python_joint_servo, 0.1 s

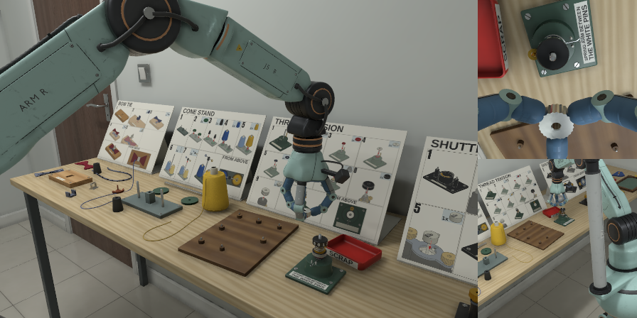R joints 12 39 73 2 60 -160, 573 -121 123, -1 0 -100, -84 54 1, 22, tips 0 -20 132, 16 9 132, -17 9 132. Torso joints 247. Camera 20 -565 459, 62 74 -28, 76 -65 -2
arm.servo_j([0.205, 0.673, 1.266, 0.038, 1.054, -2.793])
arm.gripper.move(0.022)
arm.move_thumb(0.000, -0.020, 0.132)
arm.move_index(0.016, 0.009, 0.132)
arm.move_middle(-0.017, 0.009, 0.132)
torso.move(0.247)

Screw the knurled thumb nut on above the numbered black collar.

arm.servo_j([0.259, 0.705, 1.206, 0.044, 1.084, -2.880])
arm.gripper.move(0.007)
arm.move_thumb(0.000, -0.016, 0.130)
arm.move_index(0.010, 0.006, 0.129)
arm.move_middle(-0.011, 0.007, 0.128)
